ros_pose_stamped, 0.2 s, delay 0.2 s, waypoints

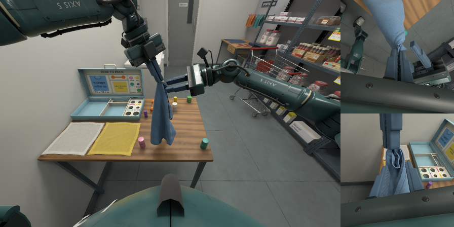R 506 3 397, 9 95 -30, 97 -1 26, 31. L 497 41 432, 0 -37 -93, 58 -76 31, 2. Base. Head 0 42. Camera 113 0 608, 74 0 -67, 0 -100 0
right_pose: {position: {x: 0.5059, y: 0.0030, z: 0.3968}, orientation: {x: -0.517, y: -0.620, z: -0.486, w: 0.334}}
right_gripper: {position: 0.0306}
left_pose: {position: {x: 0.4971, y: 0.0413, z: 0.4316}, orientation: {x: 0.936, y: 0.297, z: -0.055, w: 0.181}}
left_gripper: {position: 0.0024}
base: {forward: 0.0000, left: 0.0000, turn_left: 0.000}
head: {pan: 0.002, tilt: 0.732}

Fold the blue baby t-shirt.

right_pose: {position: {x: 0.5065, y: 0.0128, z: 0.3948}, orientation: {x: -0.522, y: -0.620, z: -0.482, w: 0.333}}
right_gripper: {position: 0.0266}
left_pose: {position: {x: 0.4971, y: 0.0412, z: 0.4315}, orientation: {x: 0.936, y: 0.297, z: -0.055, w: 0.181}}
left_gripper: {position: 0.0045}
base: {forward: 0.0005, left: 0.0000, turn_left: 0.000}
head: {pan: 0.007, tilt: 0.733}
